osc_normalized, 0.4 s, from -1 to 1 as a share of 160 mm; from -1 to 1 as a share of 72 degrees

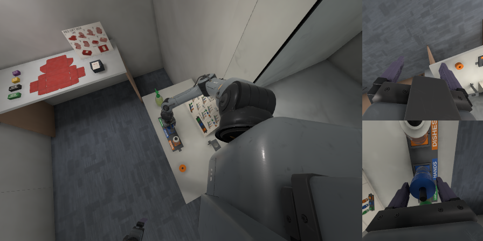R 325 -401 132, 0 0 -100, 76 65 0, 68. L 315 235 314, 0 0 -100, 0 -100 0, 94. Base. Head -80 66. Camera 170 -58 1072, 7 -40 -91, -98 -18 0

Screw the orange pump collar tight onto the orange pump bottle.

[0.000, -0.001, 0.034, 0.000, 0.000, 0.000, -0.45, 0.000, 0.000, 0.000, 0.000, 0.000, 0.000, -1.00, 0.000, 0.000, 0.000, 0.000, 0.000]
